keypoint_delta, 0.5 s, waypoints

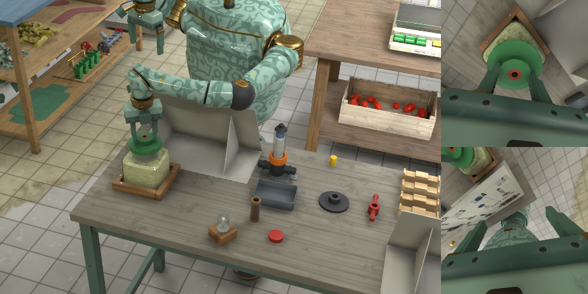R -214 835 1692, 0 100 0, -78 0 62, 110. L -206 1036 1463, 1 100 0, 96 -1 27, 52. Base. Camera 2009, 2 59 81, 100 -3 0

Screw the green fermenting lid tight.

R500500500 L500499500528502508467500490 B500500500
